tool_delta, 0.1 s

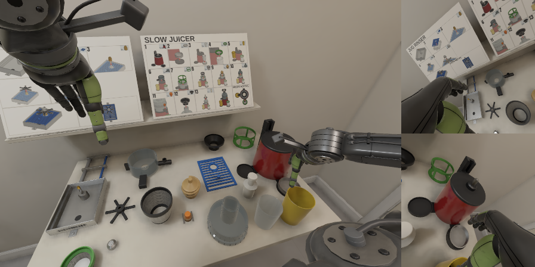R 321 444 385, -2 100 -4, 43 4 90, 96, tips 15 -9 124, 21 102 125, 4 103 125, -13 104 121, -28 102 104. L -195 165 268, 0 100 0, 53 0 -85, 96, tips 15 12 123, 21 -106 124, 4 -106 125, -13 -107 122, -28 -104 102. Base. Head -32 36. Camera 620, 0 58 81, 100 0 0

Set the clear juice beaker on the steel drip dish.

R503494500500499481500t500500500i500501500m500500500r500500500l500500500 L500500500500500500500 B500500500 E500501
